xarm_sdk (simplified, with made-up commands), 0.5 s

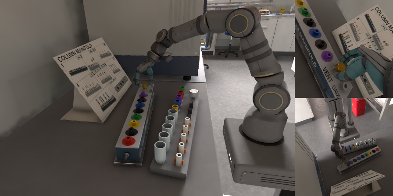R 532 -129 94, -1 -2 -100, 90 44 -2, 35, tips 13 15 104, 20 63 105, 6 63 105. Base. Camera 333 674 431, 20 -87 -44, -98 -21 -4
arm.set_servo_cartesian([532.3, -129.4, 93.6, -179.1, 0.7, 116.2])
arm.set_gripper_position(371)
arm.move_thumb(12.8, 15.4, 104.4)
arm.move_index(20.4, 63.3, 105.2)
arm.move_middle(5.6, 63.0, 105.2)
base.move(0.0, 0.0, 0.0)

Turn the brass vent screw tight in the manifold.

arm.set_servo_cartesian([532.6, -128.1, 93.1, -180.0, -0.1, 179.3])
arm.move_thumb(12.7, 14.7, 104.4)
arm.move_index(20.4, 63.3, 105.1)
arm.move_middle(5.7, 63.5, 104.6)
base.move(-0.1, -0.1, 0.0)
